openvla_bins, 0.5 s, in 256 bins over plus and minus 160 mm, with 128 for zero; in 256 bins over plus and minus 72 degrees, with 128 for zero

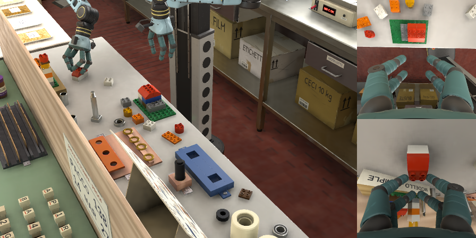R -414 -200 1791, -25 97 4, 89 24 -38, 33, tips 18 -23 130, 19 26 131, -19 9 126, -19 -9 126. L -57 -234 1576, 2 82 57, -50 -49 72, 40, tips 19 28 131, 19 -28 131, -19 -28 131, -19 28 131. Base. Camera 899, -2 -82 -57

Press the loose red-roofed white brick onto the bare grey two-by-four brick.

130 118 120 136 112 113 173 128 110 129 128 144 128 128 154 132 128 101 131 128 128 128 128 128 128 90 128 128 128 128 128 128 128 128 128 128 128 128 128 128 128
